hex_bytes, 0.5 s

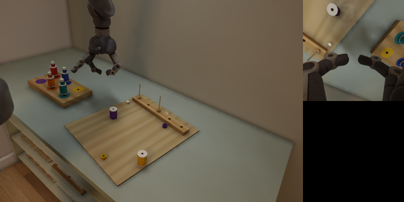R -178 436 888, 0 100 -1, -99 0 13, 19, tips 0 -22 158, 30 125 157, 0 20 160, -30 125 157. Base. Camera 606, 5 53 84, 100 -8 0

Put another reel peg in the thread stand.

8A81DA836800800800E06800800800800800800800800800800800800800800800
